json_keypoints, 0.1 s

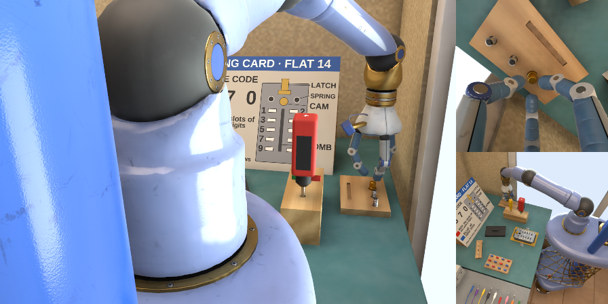R 617 -236 817, -1 0 -100, 97 26 -1, 21, tips 0 -19 147, 16 9 146, -16 9 147. Base. Camera -268 -141 1197, 90 23 -36, 23 -97 -4
{"arm": {"points": [617.8, -236.5, 936.9, 597.2, -241.8, 817.1, 637.0, -231.1, 816.8], "thumb": [0.0, -19.0, 146.7], "index": [15.7, 9.1, 146.4], "middle": [-16.2, 9.4, 146.7]}, "base": [0.0, 0.0, 0.000]}

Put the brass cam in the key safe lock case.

{"arm": {"points": [617.6, -236.1, 936.0, 597.1, -241.6, 816.0, 637.3, -230.8, 815.9], "thumb": [0.0, -19.3, 146.7], "index": [15.7, 9.1, 147.1], "middle": [-16.4, 9.6, 146.8]}}
